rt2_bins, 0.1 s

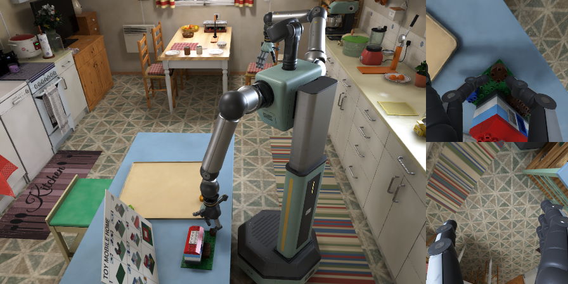R 528 -388 395, 0 0 -100, 0 100 0, 126, tips 0 -75 145, 23 74 147, 0 74 147, -23 74 147. L -54 603 54, 1 -2 -100, -100 3 -1, 26, tips 0 23 145, 23 -100 131, 0 -21 146, -23 -100 132. Base. Camera -769 1164 1112, 64 -52 -56, -65 -76 -3

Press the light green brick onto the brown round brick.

0 128 128 128 128 128 128 0 128 128 128 128 128 128 128 128 128 128 128 128 141 126 136 128 128 126 202 128 128 128 128 128 128 128 128 128 128 128 128 128 128 128
